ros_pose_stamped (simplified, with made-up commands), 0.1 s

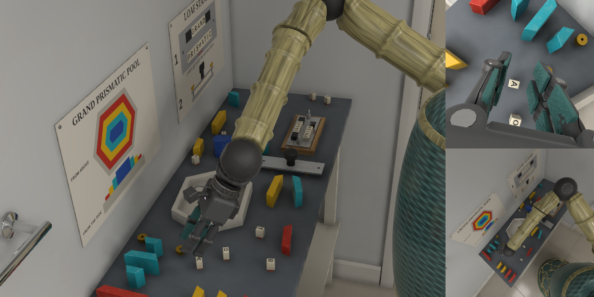R 510 361 934, 32 38 -87, 77 -64 1, 34. Base. Camera -259 1017 1791, 60 -60 -52, -73 -68 -5
pose: {position: {x: 0.5102, y: 0.3611, z: 0.9337}, orientation: {x: -0.874, y: -0.413, z: -0.234, w: 0.107}}
gripper: {position: 0.0345}
base: {forward: 0.0000, left: 0.0000, turn_left: 0.000}

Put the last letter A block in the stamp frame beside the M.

pose: {position: {x: 0.5104, y: 0.3611, z: 0.9315}, orientation: {x: -0.874, y: -0.413, z: -0.234, w: 0.107}}
